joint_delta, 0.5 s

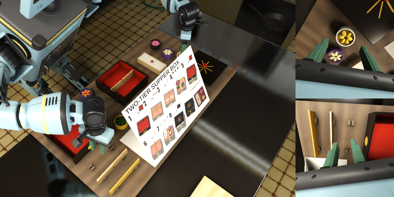R joints 146 46 -116 89 -81 89 123, 567 -342 139, 0 -17 -99, -99 -10 1, 29. L joints 131 44 -99 75 -83 89 -129, 611 335 108, 0 1 -100, 34 -94 -1, 74. Torso joints 348. Base. Camera 916 -600 1000, -28 51 -81, 88 48 0

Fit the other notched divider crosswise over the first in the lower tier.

R464417501327522514568500 L501500500500500500500500 B500500500
